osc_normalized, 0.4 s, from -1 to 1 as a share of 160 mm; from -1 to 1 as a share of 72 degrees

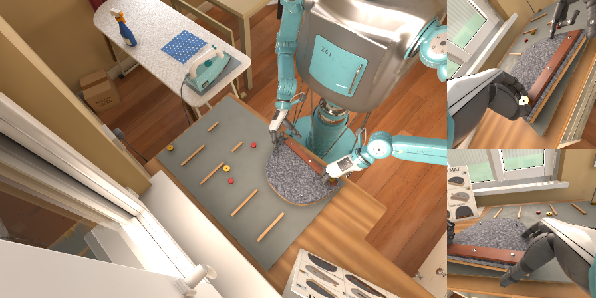R 385 15 54, 15 71 -69, 98 -22 -2, 68, tips 15 -12 123, 16 98 125, 6 44 75. L 389 226 66, 0 1 -100, -91 41 0, 18, tips 14 -31 123, 24 -63 124, 6 -65 125. Base. Camera 849 310 1043, -24 -41 -88, -72 69 -12

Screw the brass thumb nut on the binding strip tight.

[0.000, 0.000, 0.000, 0.000, 0.000, 0.000, -0.40, 0.000, 0.000, 0.000, 0.002, -0.009, 0.002, 0.000, 0.000, 0.000, -0.006, -0.001, 0.000, 0.001, 0.004, -0.350, 0.93, 0.009, -0.008, -0.001, -0.002, 0.008, -0.003, 0.000, 0.000, 0.000, 0.000, 0.000, 0.000]
